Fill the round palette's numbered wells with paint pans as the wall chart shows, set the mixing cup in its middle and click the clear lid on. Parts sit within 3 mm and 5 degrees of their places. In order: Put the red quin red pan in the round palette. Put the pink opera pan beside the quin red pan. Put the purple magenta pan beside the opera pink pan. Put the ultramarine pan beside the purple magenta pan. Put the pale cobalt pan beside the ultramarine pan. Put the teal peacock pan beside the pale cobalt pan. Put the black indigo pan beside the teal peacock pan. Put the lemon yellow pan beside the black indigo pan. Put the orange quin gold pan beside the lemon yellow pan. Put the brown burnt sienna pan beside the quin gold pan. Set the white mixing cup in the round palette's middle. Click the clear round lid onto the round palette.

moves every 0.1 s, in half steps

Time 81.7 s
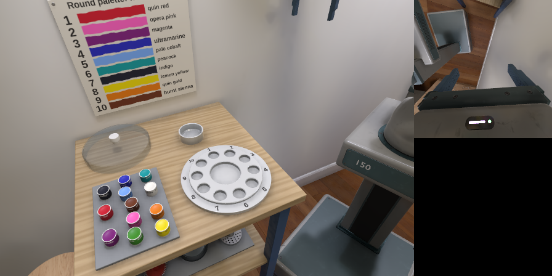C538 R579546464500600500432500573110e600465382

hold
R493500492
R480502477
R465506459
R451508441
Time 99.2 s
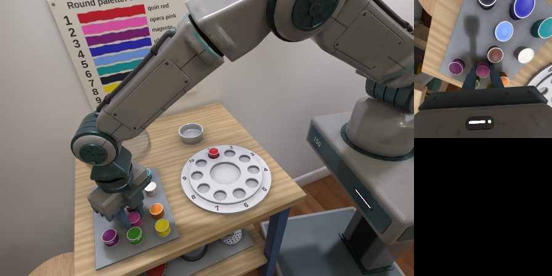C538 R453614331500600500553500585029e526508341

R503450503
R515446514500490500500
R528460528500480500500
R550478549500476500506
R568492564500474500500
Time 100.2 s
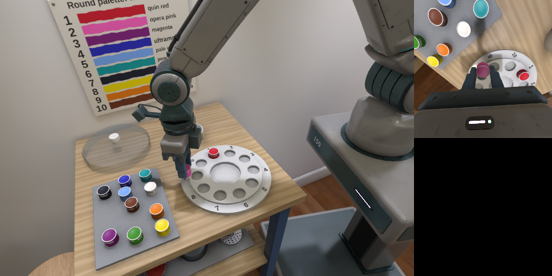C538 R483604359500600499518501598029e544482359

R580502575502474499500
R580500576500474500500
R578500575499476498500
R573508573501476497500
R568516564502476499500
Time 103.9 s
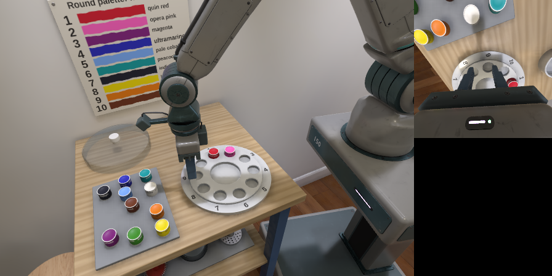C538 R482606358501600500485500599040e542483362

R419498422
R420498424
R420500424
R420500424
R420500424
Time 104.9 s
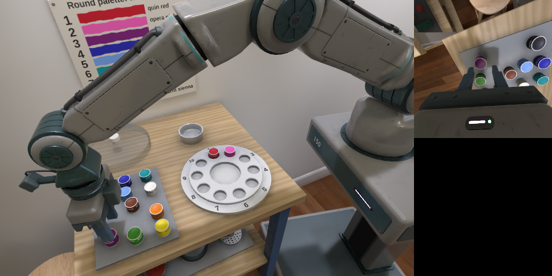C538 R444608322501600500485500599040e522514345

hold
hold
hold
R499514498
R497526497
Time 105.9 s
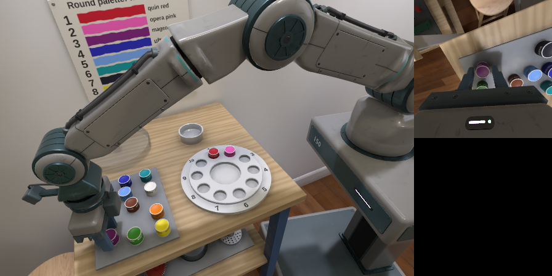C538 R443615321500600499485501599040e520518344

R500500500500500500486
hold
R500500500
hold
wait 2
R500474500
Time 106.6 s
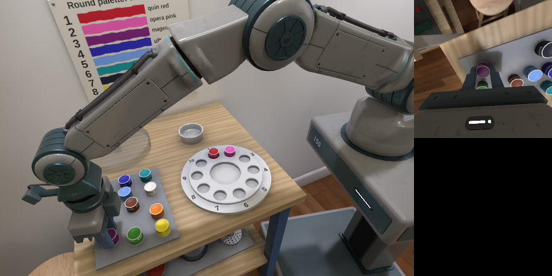C538 R443614321500600499485501599029e520518344

R503450501
R515446512
R531458523
R551476540
R571492554e544428517
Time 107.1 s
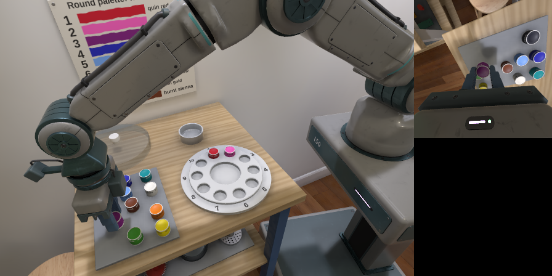C538 R449604325500600499485501599029e526506347

R580500562
R582500563
R584500563
R584500563
R584500563
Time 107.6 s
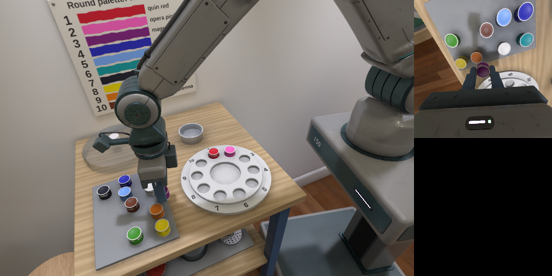C538 R472604342500600499485501599029e539488354

R582500563
R582500563
R582500563
R582500563
R582500563
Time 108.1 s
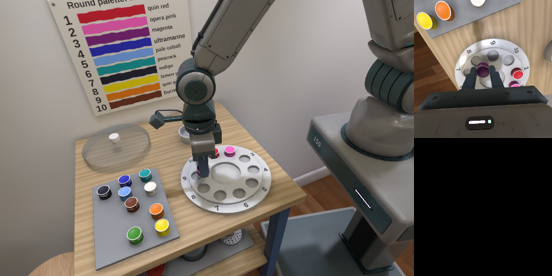C538 R494604359500600499485501599029e551477363

R582500563
R582500563
R578508558
R570514552
R553514539
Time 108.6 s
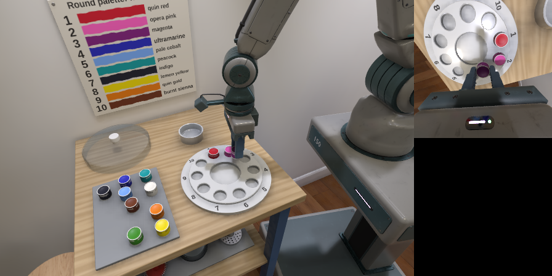C538 R516605375500600499485501599029e561471371

R534510527
R517506513
hold
hold
R500500500
R500502500
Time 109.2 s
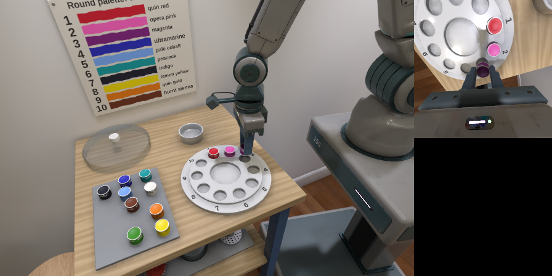C538 R521607378500600499485501599029e562470373

R499514498
R499526496
R499526498
R500520500
R500516500
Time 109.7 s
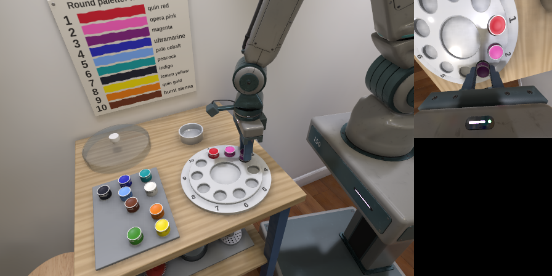C538 R521612378500600499485501599029e557473373

R500516500500500500511
hold
R500502500
hold
hold
hold
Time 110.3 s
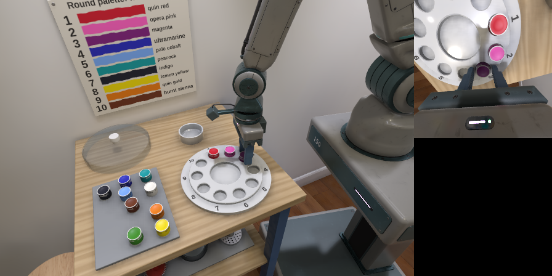C538 R520614378500600499485501599040e555474374

R500474500
R497452499
R486458496500508500500
R466480492500518500500
R436494486500522500500
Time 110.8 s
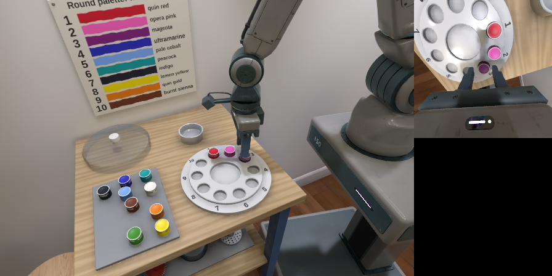C538 R517606377500600499491501600040e561471372

R417498479500522500500
R406500479500522500500
R404500477500520500500
R404500477500520500500
R404498477500522500500
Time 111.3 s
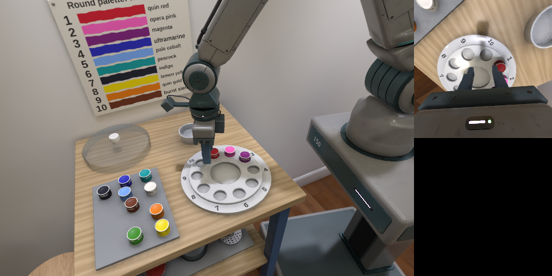C538 R492606372500600500511500599040e548479366

R402498478500522500500
R401500476501520502500
R403500475499520503500
R404500477499522503500
R403500480500522500500
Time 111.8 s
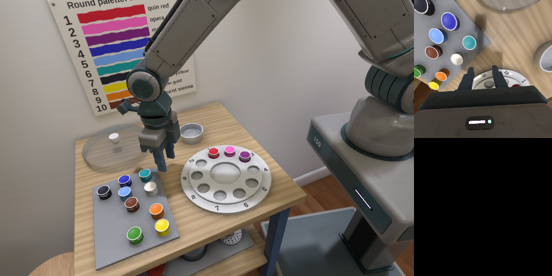C538 R466606366500600500532500595040e534491361

R404500477500522500500
R410504477501522502500
R418506481501520502500
R438508485499516503500
R458508489499512503500
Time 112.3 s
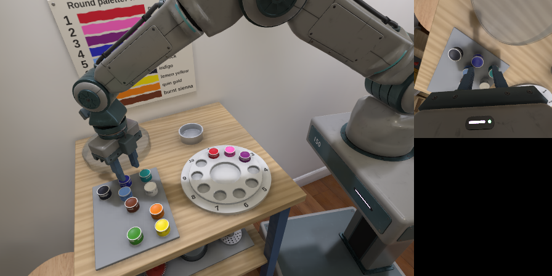C538 R443607360500600500549500587040e521508357

R480504496
hold
R500500500500500500500
hold
R500500500
R500502500
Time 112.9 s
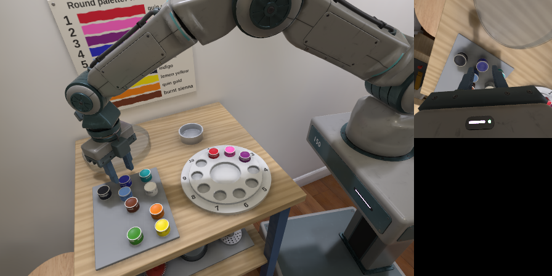C538 R440608360500600500551500586040e520511357

R500514500
R499526496
R497530499
R499524498
R500514500
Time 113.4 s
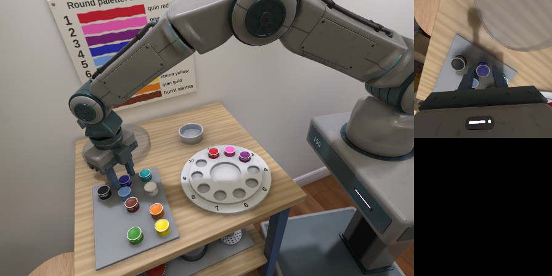C538 R440614359500600500551500586040e518514357

hold
R500500500
R500500500500500500486
hold
hold
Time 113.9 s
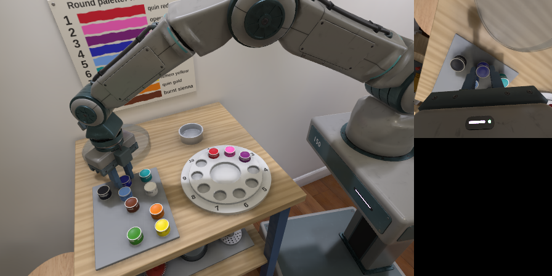C538 R440614359500600500551500586029e518514357

hold
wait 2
R500474500
R504450501
R518446503500496500500
R537460504500492500500
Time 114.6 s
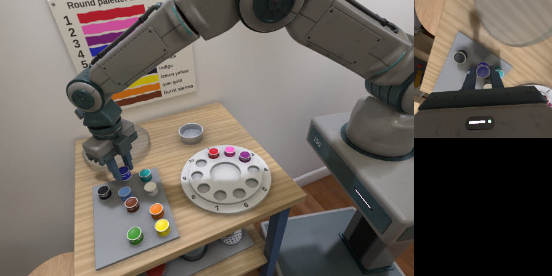C538 R443606360500600500549500587029e521509357

R566478508500490500500
R590490510500490500500e553430495
R601498511500492500500
R602500510499492498500
R603500512499490498500
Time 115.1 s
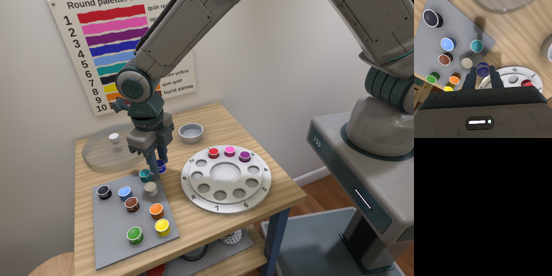C538 R467604362500600499542501591029e535491357

R603500512500490500500
R603500512502490499500
R603500512501492497500
R603502512499492498500
R604502509499490498500
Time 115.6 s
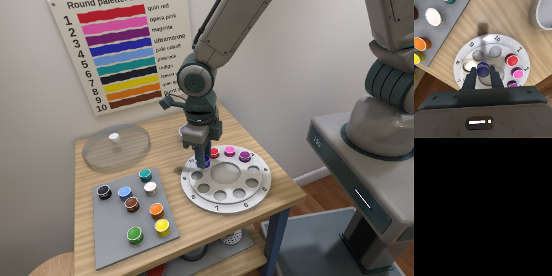C538 R495604365499600499534501594029e550478361

R604500509500490500500
R602500510500490500500
R597508512499490498500
R586514511501492497500
R563514506501494497500
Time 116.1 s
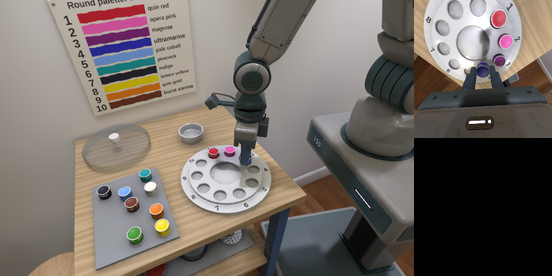C538 R521605367500600500525500597029e564470365

R543510502500496500500
R522506503500498500500
R507502502
hold
hold
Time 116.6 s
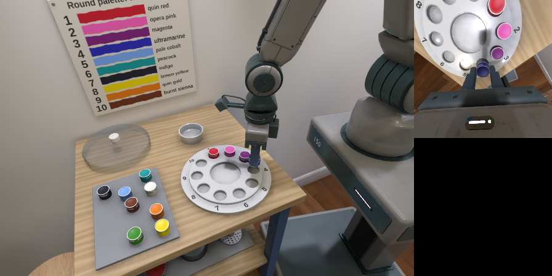C538 R525607368500600500524500597029e565469365

R499514498
R499528498
R499528498
R500520500
R502516499
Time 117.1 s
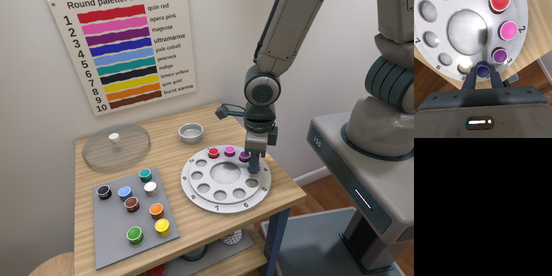C538 R525612367500600500524500597029e560472365

R500516500500500500511
R500510500
hold
hold
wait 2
R500474500
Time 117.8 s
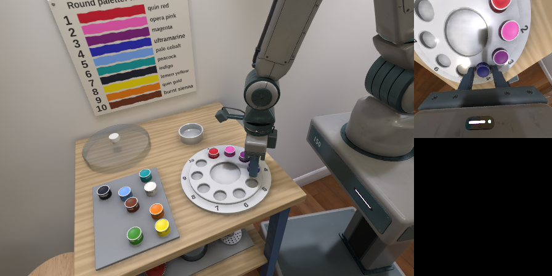C538 R525614367500600500524500597040e557473365

R497452499
R486458496
R464478493500498500500
R434492486
R415498480500498500500
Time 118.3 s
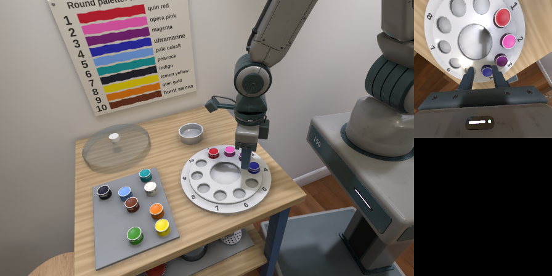C538 R517606366500600500523500597040e562471364

R404500479500498500500
R400500479500498500500
R400500479500498500500
R402500478
R402500478501498502500
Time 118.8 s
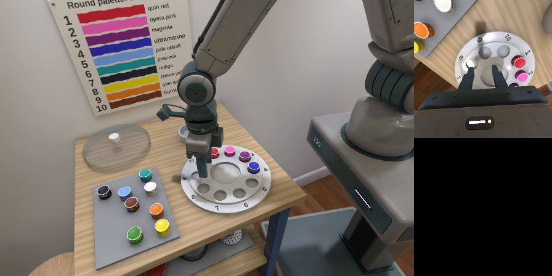C538 R491606360501600500521500598040e547480359

R402498478
R400498479498498501500
R400500479498498501500
R400500479
R402500478501498502500
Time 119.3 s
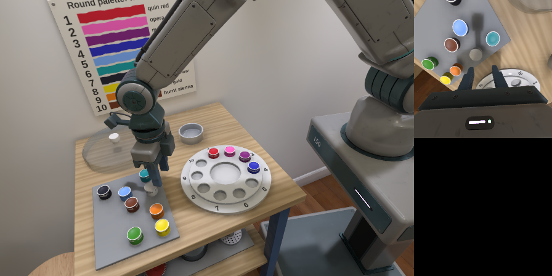C538 R464606354501600499520500598040e533493356

R409504480
R418508481501498502500
R436508486
R456508489498498501500
R480504496
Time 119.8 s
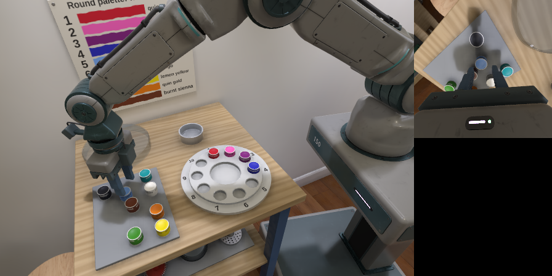C538 R444608350501600500518500598040e522508355

hold
R500498500501500502500
hold
R500502500
R500514500
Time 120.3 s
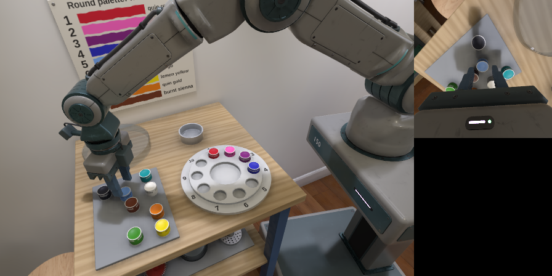C538 R443608350500600499518501598040e522508355

R499526498
R497530497
R499526498
R500516500
hold
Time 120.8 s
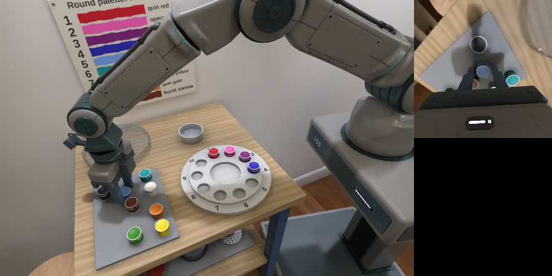C538 R443614349500600499518501598040e520512355

hold
R501500502500500500486
hold
hold
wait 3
R500474500
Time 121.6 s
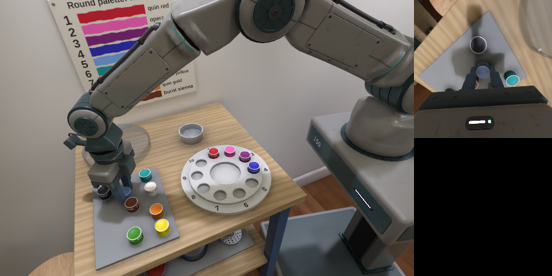C538 R443615349500600499518501598029e520512355

R504450499
R520446502500492500500e526460496
R542460505500484500500
R570476506500480500500
R596492508500480500500
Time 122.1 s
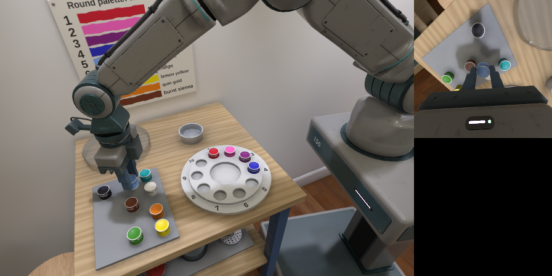C538 R452604350500600499508501600029e528499355

R608500508500480500500
R611500509501480497500
R611500511501480497500
R611500511499480498500
R613500511500480500500
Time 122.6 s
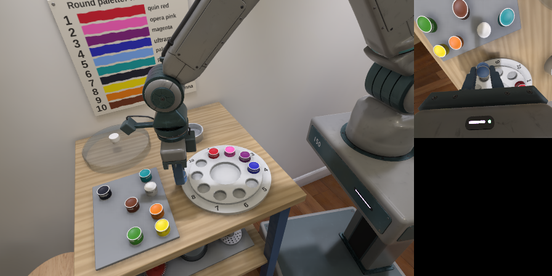C538 R481604352500600499489501599029e544482358

R612500513502480499500
R611500511501480497500
R611502509499480498500
R604508509499480498500
R594514509500480500500
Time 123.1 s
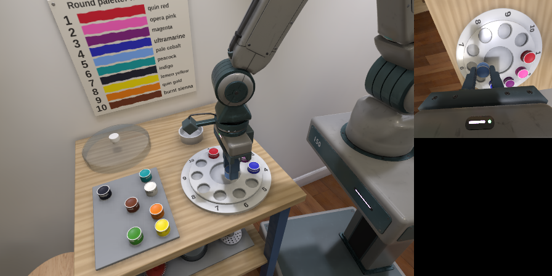C538 R511604355500600500470500596029e560472362

R570516506500484500500
R548512505499488498500
R524506502
hold
hold
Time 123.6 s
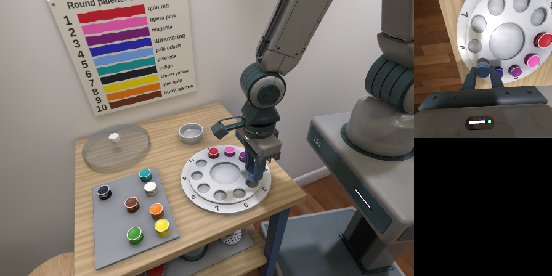C538 R523607356500600499462501592029e564470364

hold
R497514499
R497528497
R497528497
R500520500
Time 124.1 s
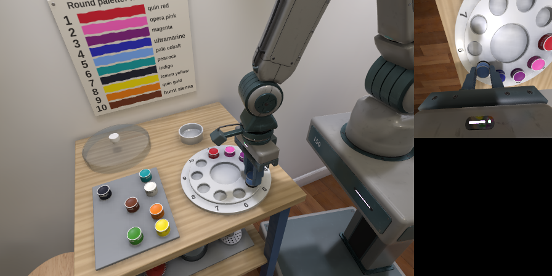C538 R522611356501600499462501592029e559472363

R503516501
R500516500500500500511
hold
hold
hold
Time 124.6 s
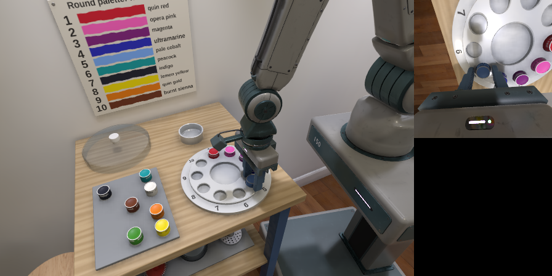C538 R522614356500600499462501592040e556474362

R500500500
hold
hold
R500474500
R498452501
R486458503500506500500
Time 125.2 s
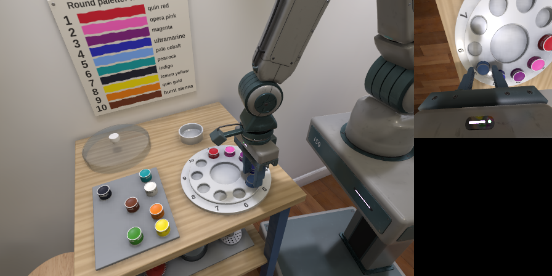C538 R522609356500600499462501592040e561471363

R466478505500514500500
R437492506500516500500
R417498511502516499500
R405500513502516499500
R403500512500516500500
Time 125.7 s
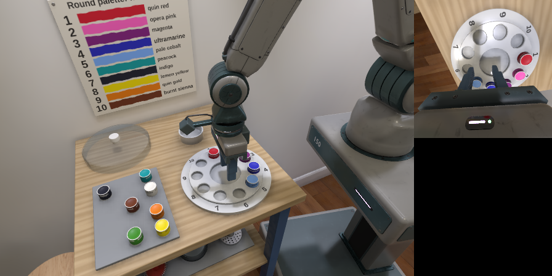C538 R504606358501600500475500597040e555475363

R403500512498516501500
R403500513501516502500
R403500513501516502500
R403500512500516500500
R403500512500516500500
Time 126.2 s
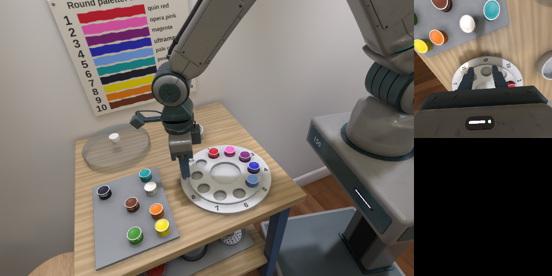C538 R478606361501600500490500600040e540485362

R405500511501516502500
R411502511501516502500
R417506511500514500500
R436510509498512501500
R460510505499508503500
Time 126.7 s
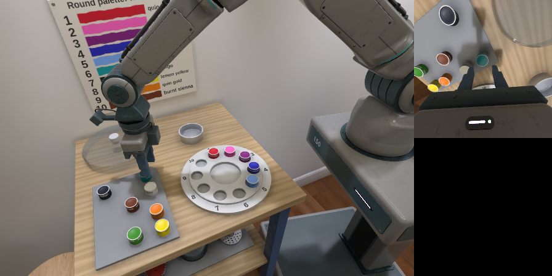C538 R455608364501600499504501600040e527498363

R482504502501504502500
hold
hold
hold
R499512498
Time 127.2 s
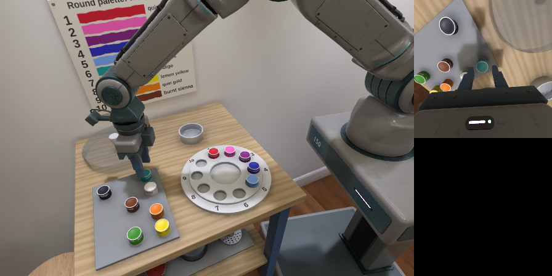C538 R453608365500600500506500600040e526500363

R499526496
R499532496
R499526498
R500514500
hold
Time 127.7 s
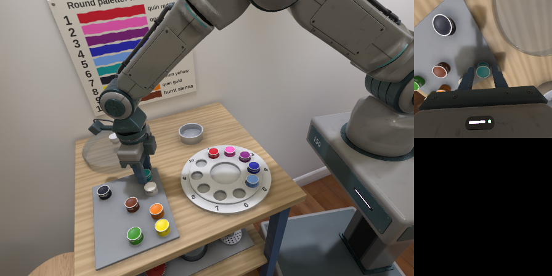C538 R453614364500600500506500600040e524503362

hold
R500500500500500500486
hold
hold
hold
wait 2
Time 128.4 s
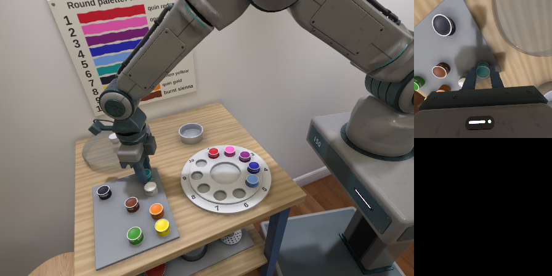C538 R453615364500600500506500600029e524503362

R500474500
R504450499
R520446496500496500500
R537460492500494500500
R563478485500492500500e544452487
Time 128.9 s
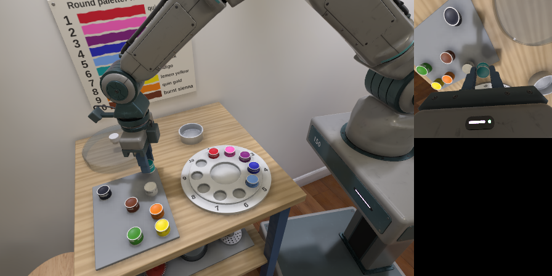C538 R458604363500600500503500600029e529496362

R585492478500492500500
R597498476500492500500
R600500477500492500500
R602500476500490500500
R603500474499490498500
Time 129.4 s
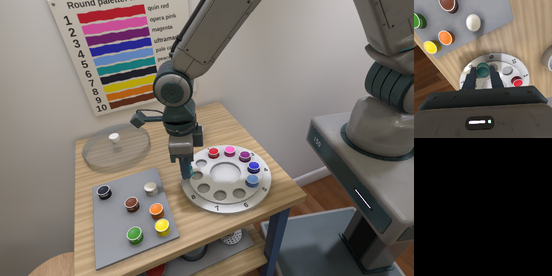C538 R485604356499600500494500600029e544482359

R601500475499492498500
R599502475500492500500
R595508475500492500500
R585514478499492498500
R563514485499492498500
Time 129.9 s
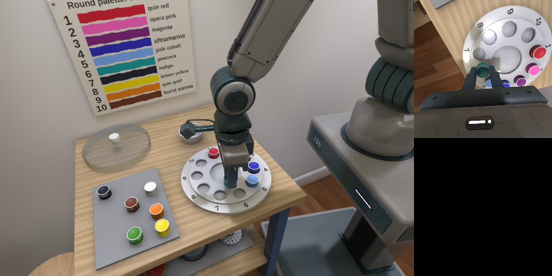C538 R510606349500600499487501599029e558474358

R541510490
R521506495
hold
hold
hold
R499514498
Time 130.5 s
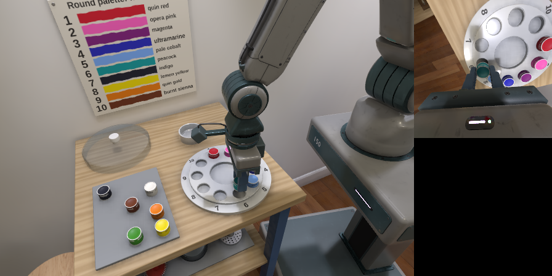C538 R514607349500600499485501599029e560473358

R499528496
R499528496
R499520498
R500516500
R501516502500500500511
